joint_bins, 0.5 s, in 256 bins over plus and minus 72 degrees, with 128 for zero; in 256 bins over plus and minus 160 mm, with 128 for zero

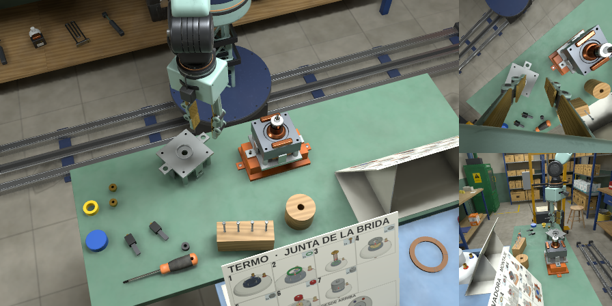R joints 18 42 103 1 35 27, 763 -237 197, 0 1 -100, 72 69 1, 56. Torso joints 235. Base. Camera 1534 -377 1286, -52 14 -85, 30 95 -3

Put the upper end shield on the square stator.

135 132 127 128 124 144 82 128 128 128 128
